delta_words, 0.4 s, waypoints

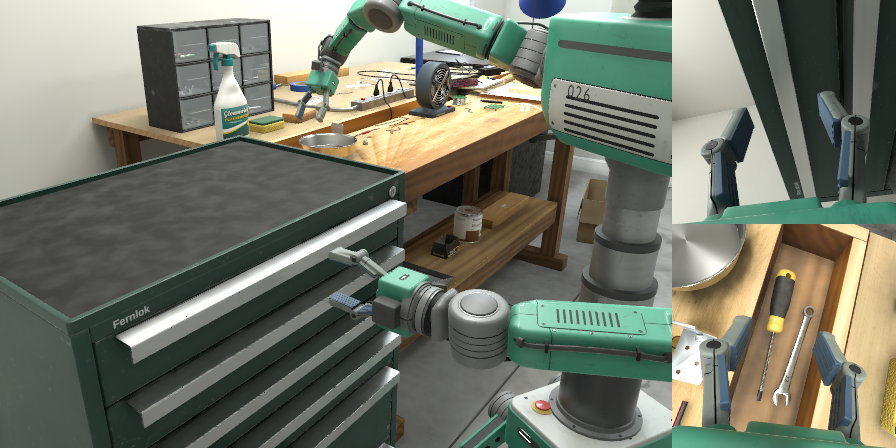R -77 367 1665, -34 77 -54, -84 0 54, 58. L 1 400 759, -78 0 63, 0 100 0, 60. Base. Camera 465, 0 39 92, 100 1 0

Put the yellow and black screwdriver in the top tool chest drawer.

R right 0 L left 23 up 1 away 18 tipaway 0 close 8 B500500500
